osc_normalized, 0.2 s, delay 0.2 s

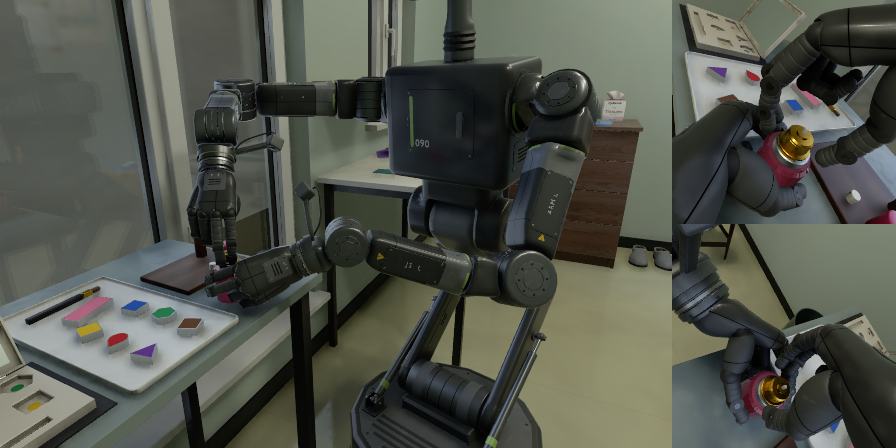R 549 -123 85, 1 -1 -100, 64 77 0, 42, tips 15 18 124, 23 75 125, 6 75 126, -10 40 66, -21 39 59. L 551 -135 35, 9 -89 -45, -99 -10 0, 46, tips 15 -16 124, 24 -76 125, 6 -77 126, -10 -40 65, -21 -39 59. Base. Camera 932 493 369, -69 -65 -32, -68 73 -2

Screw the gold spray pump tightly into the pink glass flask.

[0.000, 0.000, 0.000, 0.000, 0.000, 0.000, 0.12, 0.000, 0.000, 0.000, 0.000, 0.000, 0.000, 0.000, 0.000, 0.000, 0.000, 0.000, 0.000, 0.000, 0.000, 0.000, 0.000, 0.000, 0.000, 0.015, 0.002, 0.014, 0.54, 0.036, -0.225, -0.143, -0.015, 0.123, -0.042, -0.005, 0.121, -0.056, 0.000, 0.002, -0.010, -0.001, -0.001, -0.015, 0.000, 0.000, 0.000]
